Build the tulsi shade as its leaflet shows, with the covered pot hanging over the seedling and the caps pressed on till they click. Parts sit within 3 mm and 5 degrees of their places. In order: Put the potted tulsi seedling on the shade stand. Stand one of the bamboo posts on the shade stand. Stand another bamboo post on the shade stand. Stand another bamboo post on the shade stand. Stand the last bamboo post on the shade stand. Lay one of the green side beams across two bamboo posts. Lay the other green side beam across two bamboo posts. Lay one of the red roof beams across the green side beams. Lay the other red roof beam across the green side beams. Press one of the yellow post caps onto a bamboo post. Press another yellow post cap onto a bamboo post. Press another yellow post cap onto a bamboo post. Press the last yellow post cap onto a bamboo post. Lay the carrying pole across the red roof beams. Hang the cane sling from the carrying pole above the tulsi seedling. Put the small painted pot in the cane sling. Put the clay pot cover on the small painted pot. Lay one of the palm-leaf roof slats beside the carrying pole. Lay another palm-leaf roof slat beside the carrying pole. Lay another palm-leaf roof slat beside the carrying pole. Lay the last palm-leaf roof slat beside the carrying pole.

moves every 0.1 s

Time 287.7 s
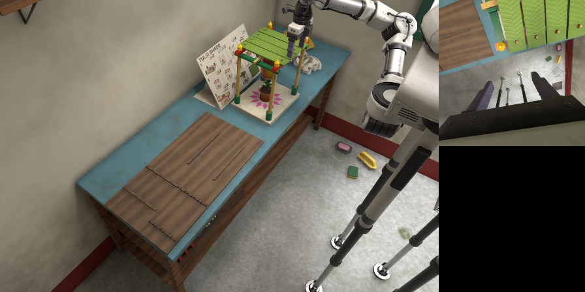C550 R577690534500600500564500577080e663657518

hold
hold
hold
hold
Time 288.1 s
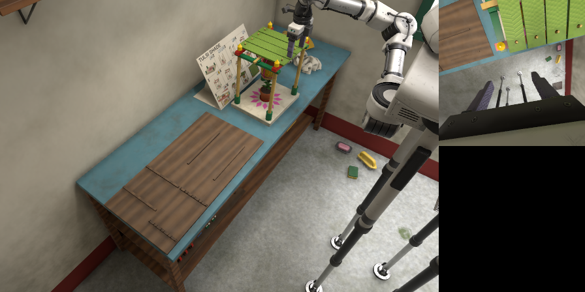C550 R577690534500600500564500577080e663657518

done
